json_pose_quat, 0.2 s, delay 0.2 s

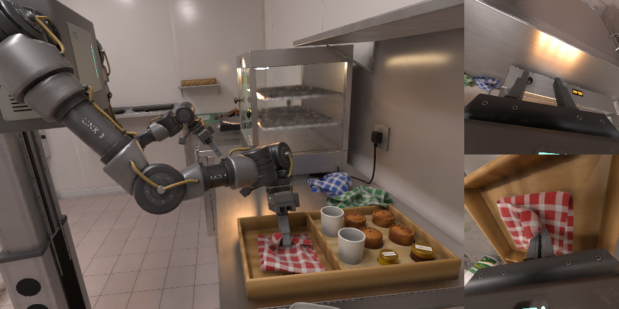R 576 -298 32, -2 -41 -91, 13 90 -41, 3. L 502 253 117, 54 2 -84, -4 100 0, 50. Base. Camera 342 -869 456, 18 94 -30, 97 -21 -7
{"right": {"position": [0.576, -0.298, 0.032], "rotation": [0.003, 0.068, 0.976, -0.208], "gripper": 0.003}, "left": {"position": [0.502, 0.253, 0.117], "rotation": [0.282, -0.021, 0.959, 0.006], "gripper": 0.050}, "base": [0.000, 0.000, 0.000]}

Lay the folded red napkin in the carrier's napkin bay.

{"right": {"position": [0.578, -0.286, 0.033], "rotation": [0.007, 0.070, 0.987, -0.142], "gripper": 0.037}}
